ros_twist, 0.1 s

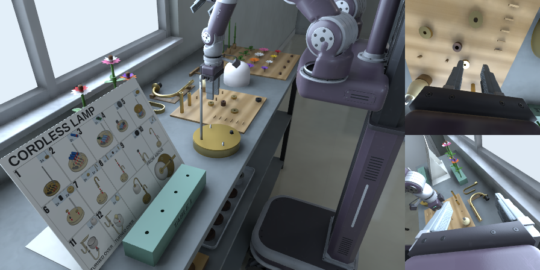R 606 -146 1122, 30 82 -49, 94 -34 -1, 94. L 454 73 871, -2 1 -100, 0 100 1, 39. Base. Camera -8 1106 1421, 37 -75 -55, -90 -44 0

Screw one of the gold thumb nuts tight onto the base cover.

right_twist: {linear: {x: 0.000, y: 0.000, z: 0.000}, angular: {x: 0.00, y: 0.00, z: 0.00}}
right_gripper: {position: 0.094}
left_twist: {linear: {x: 0.023, y: -0.031, z: -0.060}, angular: {x: 0.00, y: 0.00, z: 0.00}}
left_gripper: {position: 0.039}
cmd_vel: {linear: {x: 0.000, y: 0.000}, angular: {z: 0.00}}
